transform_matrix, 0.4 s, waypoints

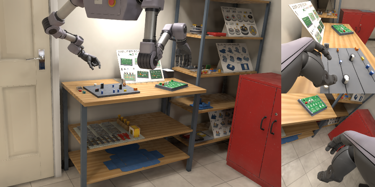R 313 -288 283, -21 -5 -98, 98 0 -21, 60, tips 15 9 125, 24 84 126, 5 84 125, -14 85 122, -36 84 110. L 349 402 159, -12 -60 -79, -98 22 -2, 27, tips 15 -17 124, 23 -75 126, 5 -44 74, -11 -40 66, -27 -38 59. Base. Camera -1285 -925 564, 84 47 -27, 51 -86 6
right matrix: -0.010 0.978 -0.208 0.313 0.999 -0.001 -0.054 -0.288 -0.053 -0.208 -0.977 0.283; gripper: 0.060; thumb: 0.015 0.009 0.125; index: 0.024 0.084 0.126; middle: 0.005 0.084 0.125; ring: -0.014 0.085 0.122; little: -0.036 0.084 0.110
left matrix: -0.187 -0.975 -0.119 0.349 -0.769 0.221 -0.600 0.402 0.611 -0.021 -0.791 0.159; gripper: 0.027; thumb: 0.015 -0.017 0.124; index: 0.023 -0.075 0.126; middle: 0.005 -0.044 0.074; ring: -0.011 -0.040 0.066; little: -0.027 -0.038 0.059
base: 0.000 0.000 0.000

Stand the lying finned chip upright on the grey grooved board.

right matrix: -0.010 0.978 -0.207 0.313 0.999 -0.001 -0.053 -0.287 -0.052 -0.207 -0.977 0.283; ring: -0.015 0.086 0.122
left matrix: -0.306 -0.932 -0.196 0.244 -0.860 0.359 -0.363 0.486 0.409 0.057 -0.911 0.059; little: -0.027 -0.037 0.060
